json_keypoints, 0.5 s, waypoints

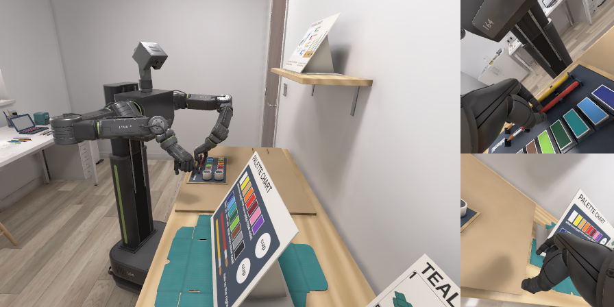R 462 -340 139, 0 0 -100, 100 1 0, 35, tips 12 7 105, 13 71 105, 5 36 62, -8 33 55, -18 33 50. L 360 -7 36, -1 0 -100, 94 34 -1, 0, tips 13 -29 104, 14 -46 106, 6 -37 57, -8 -35 51, -18 -34 46. Base. Camera 921 -1113 563, -32 88 -36, 94 35 3
{"right": {"points": [462.4, -341.0, 259.5, 434.8, -340.8, 139.5, 489.6, -340.0, 139.4], "thumb": [12.4, 6.6, 104.7], "index": [12.9, 71.3, 105.3], "middle": [5.4, 36.5, 61.8], "ring": [-8.3, 33.3, 55.2], "little": [-17.7, 32.5, 49.7]}, "left": {"points": [360.9, -6.3, 155.7, 369.6, -3.4, 35.6, 350.8, -10.1, 35.7], "thumb": [12.7, -29.3, 104.4], "index": [13.5, -46.0, 105.9], "middle": [5.7, -37.3, 57.2], "ring": [-7.9, -34.8, 50.7], "little": [-18.0, -34.0, 46.0]}, "base": [0.0, 0.0, 0.000]}

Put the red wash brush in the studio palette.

{"right": {"points": [462.5, -341.1, 259.4, 434.9, -340.9, 139.5, 489.8, -340.2, 139.4], "thumb": [12.6, 6.6, 104.7], "index": [13.0, 71.5, 105.3], "middle": [5.5, 36.5, 61.9], "ring": [-8.4, 33.5, 54.3], "little": [-17.4, 32.5, 49.8]}, "left": {"points": [361.0, -5.9, 156.4, 372.5, -2.1, 36.4, 348.8, -11.0, 36.5], "thumb": [12.5, -24.9, 104.6], "index": [13.4, -50.1, 106.0], "middle": [5.7, -37.3, 57.1], "ring": [-7.9, -34.8, 50.6], "little": [-17.8, -34.1, 45.9]}, "base": [-0.1, 0.0, 0.000]}
